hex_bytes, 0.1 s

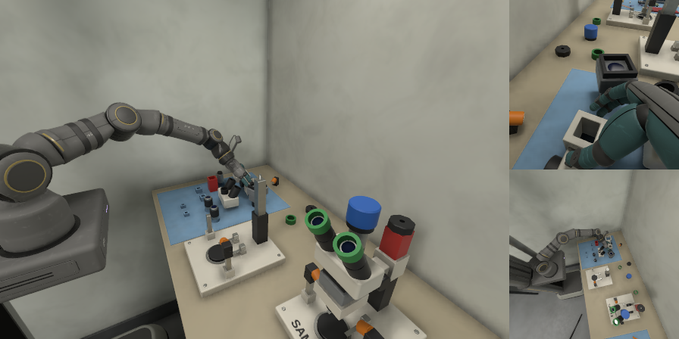R -20 451 826, 52 79 34, 32 19 -93, 58, tips 12 4 105, 18 74 106, 3 75 105. Base. Camera 1284, 0 44 90, 100 1 0

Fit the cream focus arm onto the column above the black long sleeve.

7FE80480880080080045F800800800800800800800800800800800800
